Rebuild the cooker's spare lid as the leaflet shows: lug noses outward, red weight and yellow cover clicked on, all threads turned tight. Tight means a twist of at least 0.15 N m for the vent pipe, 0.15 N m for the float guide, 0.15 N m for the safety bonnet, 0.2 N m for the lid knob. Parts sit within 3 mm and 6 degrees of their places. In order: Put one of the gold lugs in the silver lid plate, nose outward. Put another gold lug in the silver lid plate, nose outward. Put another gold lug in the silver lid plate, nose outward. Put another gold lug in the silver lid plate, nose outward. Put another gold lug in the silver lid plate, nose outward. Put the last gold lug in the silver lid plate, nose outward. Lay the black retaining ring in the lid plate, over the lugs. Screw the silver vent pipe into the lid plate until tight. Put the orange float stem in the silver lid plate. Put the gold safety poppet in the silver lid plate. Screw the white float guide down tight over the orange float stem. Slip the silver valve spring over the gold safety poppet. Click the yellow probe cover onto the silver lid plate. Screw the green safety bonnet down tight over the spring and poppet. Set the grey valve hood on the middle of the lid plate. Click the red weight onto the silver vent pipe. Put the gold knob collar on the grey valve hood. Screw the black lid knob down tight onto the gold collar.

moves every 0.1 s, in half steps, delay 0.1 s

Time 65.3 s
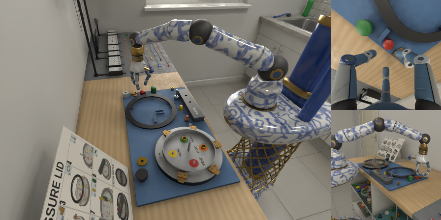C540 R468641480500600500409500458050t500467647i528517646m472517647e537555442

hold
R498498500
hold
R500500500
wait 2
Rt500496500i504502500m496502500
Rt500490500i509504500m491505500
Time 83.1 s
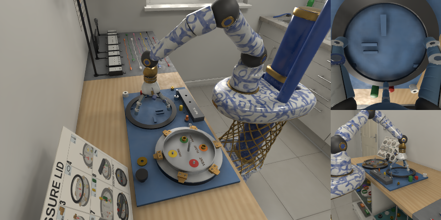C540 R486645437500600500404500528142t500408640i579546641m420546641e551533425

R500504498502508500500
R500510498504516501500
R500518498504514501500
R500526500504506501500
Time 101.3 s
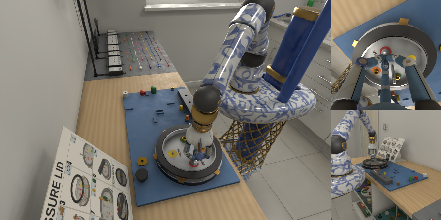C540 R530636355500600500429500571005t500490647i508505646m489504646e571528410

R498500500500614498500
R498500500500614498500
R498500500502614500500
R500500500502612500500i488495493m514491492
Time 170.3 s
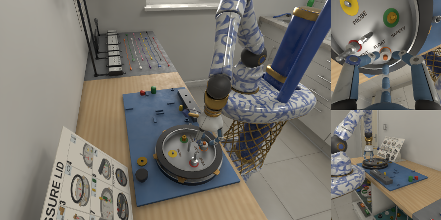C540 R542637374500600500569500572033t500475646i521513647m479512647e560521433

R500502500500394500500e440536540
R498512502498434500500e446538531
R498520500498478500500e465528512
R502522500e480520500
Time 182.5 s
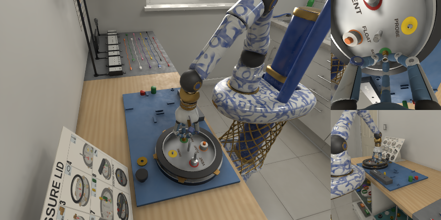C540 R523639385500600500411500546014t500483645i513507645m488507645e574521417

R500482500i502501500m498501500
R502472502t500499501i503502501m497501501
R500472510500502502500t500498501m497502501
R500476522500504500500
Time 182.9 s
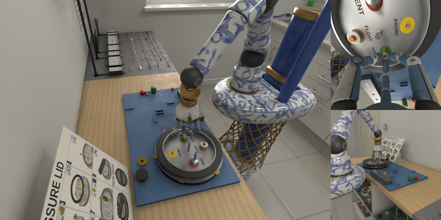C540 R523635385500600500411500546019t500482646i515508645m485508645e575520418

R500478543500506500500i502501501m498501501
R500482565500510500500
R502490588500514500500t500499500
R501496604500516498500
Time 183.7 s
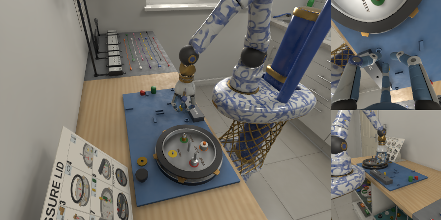C540 R524632417500600499420500561023t500480646i517510647m483510647e578510435

R501528594502514498500
R500530575502512498500
R499530551502508500500
R500526533500504500500
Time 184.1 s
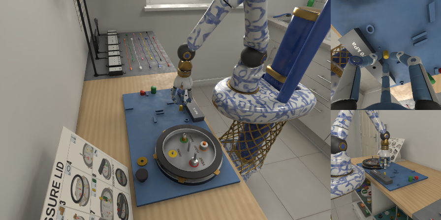C540 R524638439500600500428500569023t500480646i517510647m483510647e575510441

R499514514500502500500
hold
hold
R505504497
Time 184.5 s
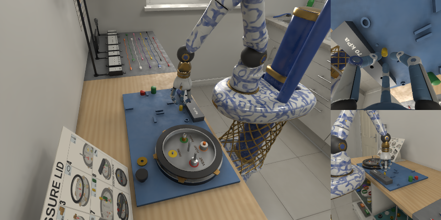C540 R524641442500600500429501570023t500480646i517510647m483510647e571511441

R507510495
R505518495
R500524498
R500524500
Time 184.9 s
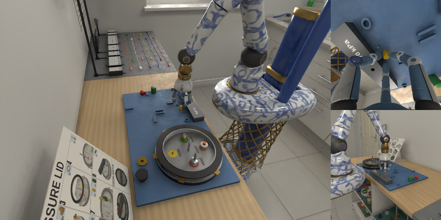C540 R525643441500600500429500570023t500480646i517510647m483510647e570512440

R502520500
R500510500
hold
hold
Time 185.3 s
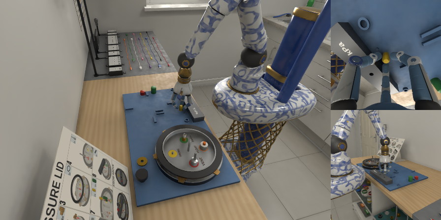C540 R525647441500600500429500570023t500480646i517510647m483510647e567514439

hold
Rt500504500i496498500m504498500
hold
Rt500504500i496498500m504498500
Rt500504500i495497500m504497500
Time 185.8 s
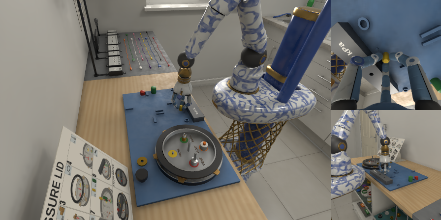C540 R525647441500600500429500570018t500483646i515509647m485508647e567514440

Rt500502500i499500500m501500500
Rt500503498i495497497m505497497
Rt500507496i490494494m510494494
Rt500510494i486492491m514492491
R500496500t500510495i487492492m513493492
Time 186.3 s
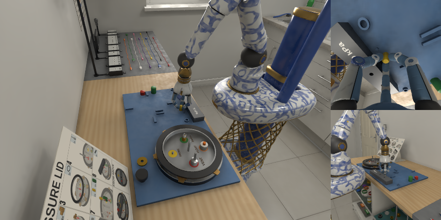C540 R525647441500600500429500570013t500485646i513507646m488507646e567514440

R500486500t500509496m513493493
R499476494500498500500
R499472486500492500500
R494472466500480500500
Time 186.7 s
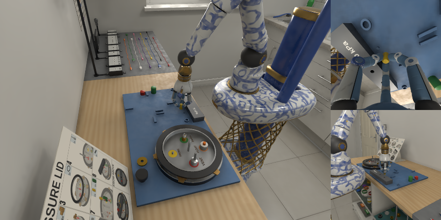C540 R525644440500600500428500570013t500485646i512507646m488507646e569513440

R490472443500466500500
R485470418500450500500
R480472397500438500500
R479476382500430500500
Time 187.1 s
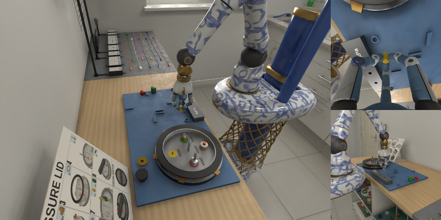C540 R522637426500600500411500545013t500485646i512507646m488507646e573512438

R478480376500426500500
R478486376500424502500
R478492376498424502500
R478498376498426500500
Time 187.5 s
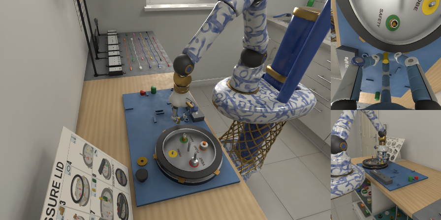C540 R517634399500600501400500491013t500485646i512507646m488507646e571516430

R478502378498428500500e471544448
R480506390498434502500
R485508408498444502500
R488508435498460502500
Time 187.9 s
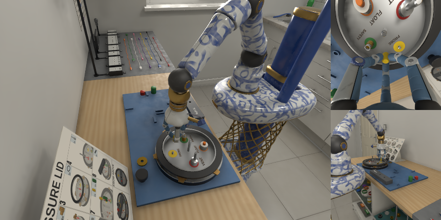C540 R513634375500600501418501443013t500485646i512507646m488507646e565525419

R492508458498474502500
R496506477498486500500
R498502491
R498500500498500502500
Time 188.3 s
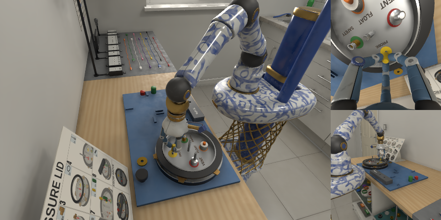C540 R511636367500600501429501430013t500485646i512507646m488507646e562531415

hold
hold
R500498500
R500500500
R498504500
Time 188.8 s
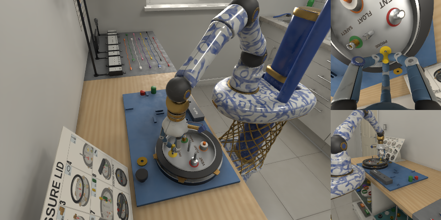C540 R511636366500600500429499430013t500485646i512507646m488507646e562531415

R498508500i488493493m512492493
R500508500
R500508502
R498508502
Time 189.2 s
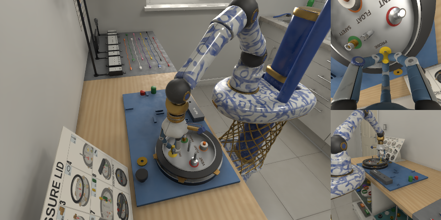C540 R511638366500600500429499430013t500485646i512507646m488506646e561531414

R498508500
R504506499
R504504499
R500504500
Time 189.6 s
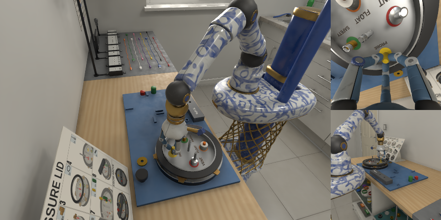C540 R511639366500600500429499430013t500485646i512507646m488506646e561532414

R498506502
hold
hold
hold
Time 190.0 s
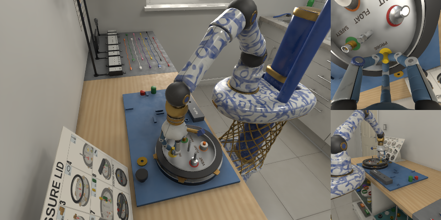C540 R511640366500600500429500430013t500485646i512507646m488506646e561532414

R500508500
R500516500
R500520500
R500522500
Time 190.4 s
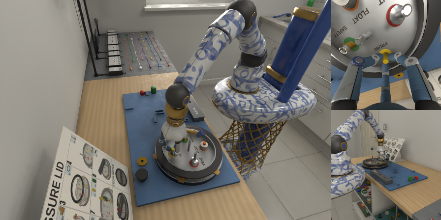C540 R511642366500600500429499430012t500485646i512507646m488506646e560533413

R500522500
R500518500502500498500
R500510500
R500500500
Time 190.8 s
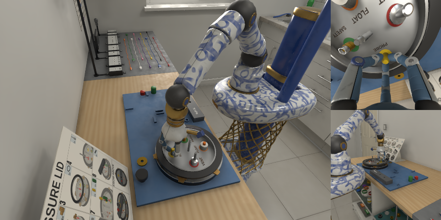C540 R511642366500600500429500430012t500485645i512507645m488506645e560534413

R500494500
R500488500
R500488500
hold
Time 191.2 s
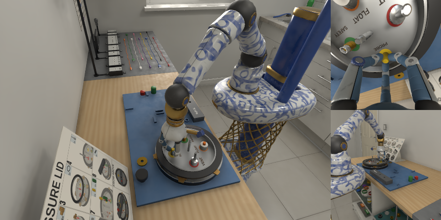C540 R511641366500600501429501430013t500485646i513507646m488506646e560533413

hold
Rt500505498i493496497m507497497
R502492500t500501500i500501500m501500500
Rt500499500i501501500m499500500
R500492500t500499499i501501499m499501499
R500488500t500498499i502501499m498501499
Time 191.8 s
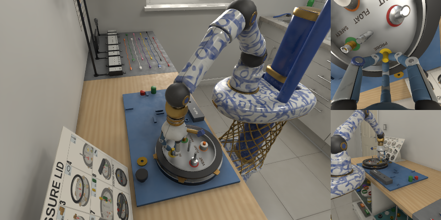C540 R511640366500600500429500430016t500483647i514508646m486507647e560533413

R500484502t500497500i503501500
R498482510500496500500t500491500i508504500m492505500
R496482524500492500500i509505501m491505501
R492482543500488500500t500494500m493505500
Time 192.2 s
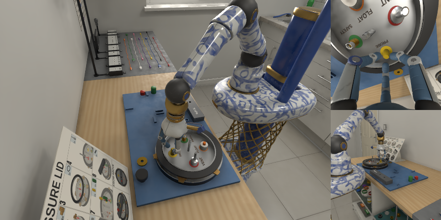C540 R510637368500600500430500428027t500477646i518510646m482510646e561531415

R488482565500482500500
R484482588500476500500
R478482606500470500500m499501500
R476484618502466500500t500499500
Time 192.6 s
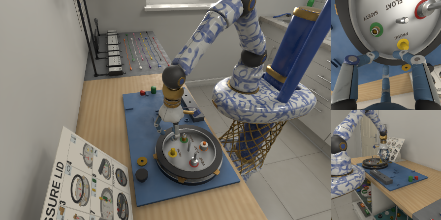C540 R508633383500600499442499419037t500473646i523513647m477513646e561525423

R475488626502464498500
R474490627502464498500
R474492627502464500500
R475496626502462500500
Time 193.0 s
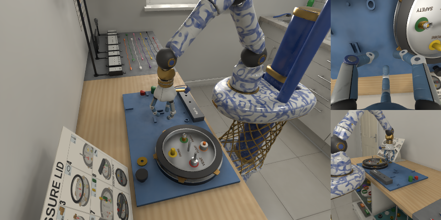C540 R502631410500600500466500406038t500472646i524513647m477514646e560519439

R472498627502462500500
R472502627502464500500
R475506626500464500500
R474510627502464500500
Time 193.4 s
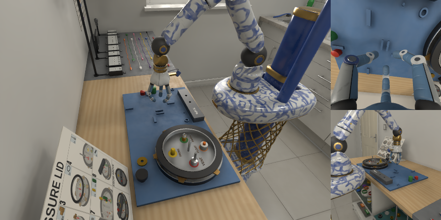C540 R497630434500600500489500401039t500472646i524513647m477514646e559516452

R474514627502464500500
R476518620502464500500
R477518612502466500500
R481518594502472500500
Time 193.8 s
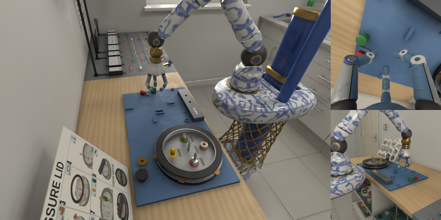C540 R492633461500600500516500401039t500472646i524513647m477514646e555519466

R484516574500480500500
R491514551500486500500
R494512531502490502500
R497506514502496502500
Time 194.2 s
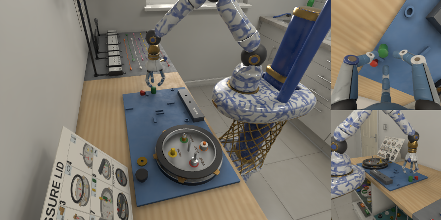C540 R489637479501600499534499406039t500472646i524513647m477514646e552523475

hold
hold
R496504499
R494510499
R496518499
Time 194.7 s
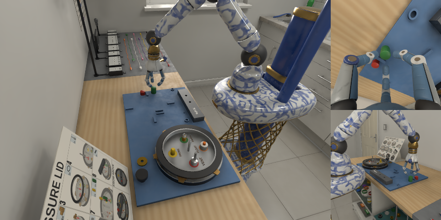C540 R488638480500600500535500406039t500472646i524513647m477514646e551523476

R500524500
R500526500
R500520500
R500512500
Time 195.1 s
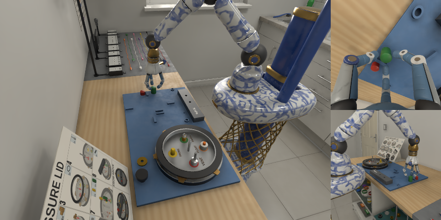C540 R488643480500600500534500406039t500472646i524513647m477514646e549526476

hold
hold
hold
Rt500504500i496498500m503498500
hold
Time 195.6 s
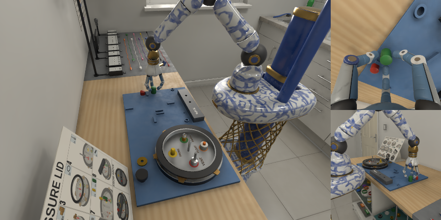C540 R488645479500600500534500406038t500472646i524513647m477514646e548526476

Rt500504500i496498500m503498500
Rt500504500i496498500m503498500
Rt500504500i496498500m503498500
Rt500504500i495498500m503498500
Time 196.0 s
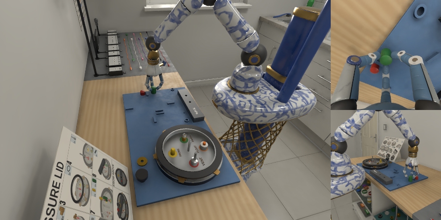C540 R488645480500600500534500406029t500478646i519511647m480512646e548526476

Rt500499500i499499499m499500500
Rt500504498i494496496m505497497
Rt500509496i488493494m511494495
Rt500512495i485491493m515492493
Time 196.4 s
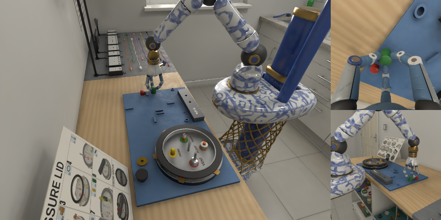C540 R488645480500600500534500406026t500479646i517510646m481511646e548526476

R500494500i486492493
R500484500
R503478496500496500500t500509496i489493494m511494495
R506476487500490500500t500508497i491494496m509495496e513486486
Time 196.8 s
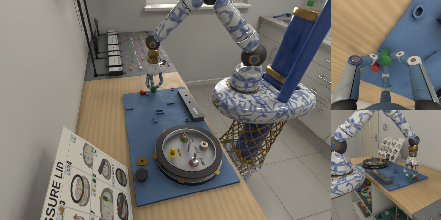C540 R488643480500600500534500406024t500479646i517510646m482510646e549526476

R512478470500478500500
R519478451500464498500
R527478430500448498500
R535478409500432500500
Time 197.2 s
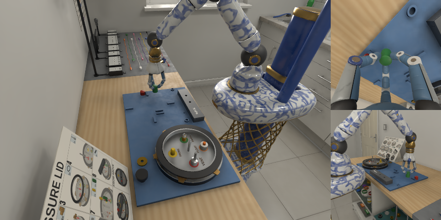C540 R491638471500600500553500415025t500479646i517510646m482510646e552522473

R542478394500420500500i490494495m510495496
R546480384500414500500t500510496i489493494m511494495
R547482380500410498500t500511495i487492493m513493494
R548482381500410498500
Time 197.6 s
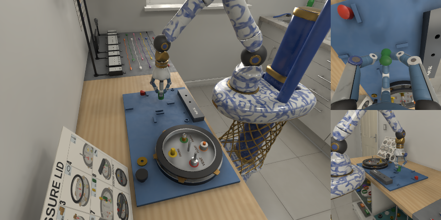C540 R499634451500600500588501453025t500479646i517510646m482510646e558517467

R548482381498410500500t500511495
R548484381498410500500
R547486380498410498500
R547488380498410498500
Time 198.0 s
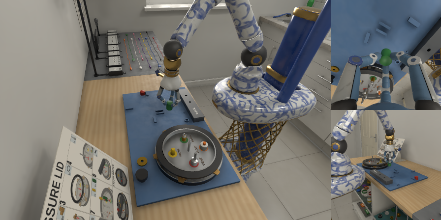C540 R510630422500600501596500528024t500480646i517510646m482510646e560515461

R546490384500414498500e473520479
R545492388500418500500e454534494
R539494401498426500500e445544502
R531496420496440499500e447546500
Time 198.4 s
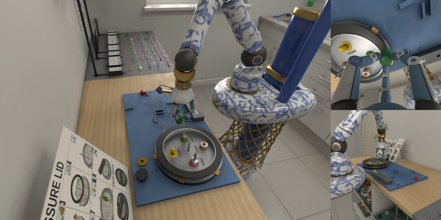C540 R520628397500600501560499580024t500480646i517510646m482510646e554519456

R523500443498458500500e458540496
R515504464498474500500e471530495
R508504481498486500500e482518497
hold
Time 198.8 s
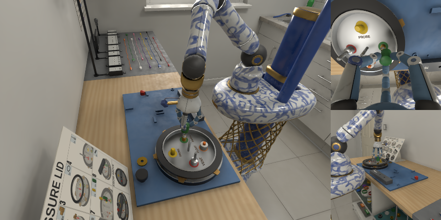C540 R524628386500600500535500594024t500480646i517510646m482510646e545528456

hold
R500500500500500500500
hold
hold
R497504495
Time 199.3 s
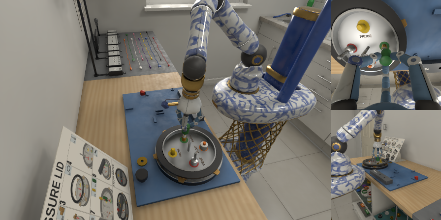C540 R524628386500600500534500594024t500480646i517510646m482510646e544529455

R494510491e482520497
R493518493e475528502
R496526497e482524501
R500528500m513492493
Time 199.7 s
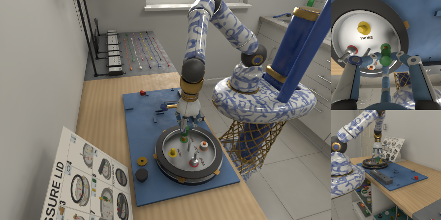C540 R523630384500600500534500594024t500480646i517510646m482510646e541532455

R502528500
R500522500t500509496i489493495m511493495
R500514500t500508497i492494496m508494497
R500510500
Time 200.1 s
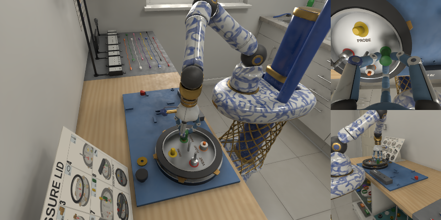C540 R523636384500600500534500594024t500480646i517510646m482510645e539535454

R500510500500508500500
R500506500500546500500m509495496
R500502500500590500500
R500502500500610500500t500509496i490493495m511493495
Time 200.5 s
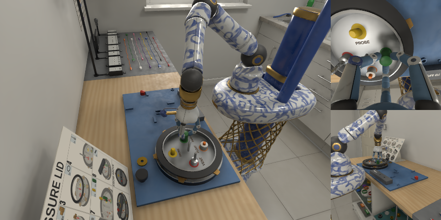C540 R523638384500600500547500588025t500480646i517510646m481511646e540535453

R500500500500614500500t500510496i488493494m511491494
R498500500500614500500t500511495i486492493m512490493
R498500500500614500500
R498500500500614500500
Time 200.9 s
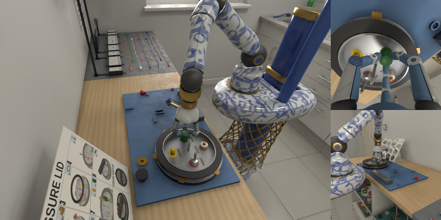C540 R523638384500600500594500535024t500480646i517509646m482511646e545529448

R498500500500614500500i486492493
R498498500500614500500
R498498500500614500500
R498500500500614500500
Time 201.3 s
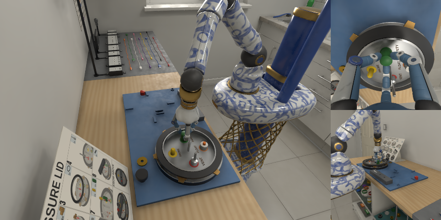C540 R523638384500600500582500443024t500481646i518509646m483511645e551525442

R498500500500616500500
R498500500500614500500i485493493
R498498500500614500500
R498498500500614498500i484493492m510490494
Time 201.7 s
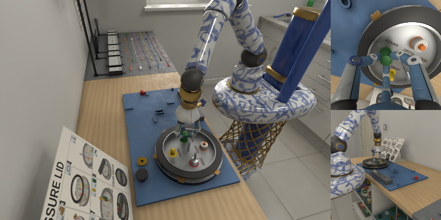C540 R523638384500600500521500402024t500480646i518509646m483511645e557522436

R498500500500614498500
R498500500500614500500
R498498500500614500500
R498498500500614500500
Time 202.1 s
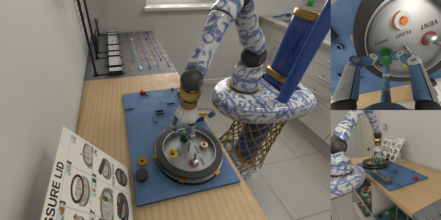C540 R524638384500600500432500426024t500480646i517509646m483510645e562521431

R498500502500614500500i485494493
R498500502500614500500
R498498502500614500500
R498498500500614500500
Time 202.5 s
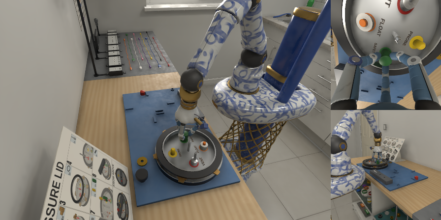C540 R523638384500600500400500503024t500479646i517509646m482509645e567520426

R500500500500614500500
R500500500500614498500i487494494m513493494
R500498500500614498500
R500500500500614500500
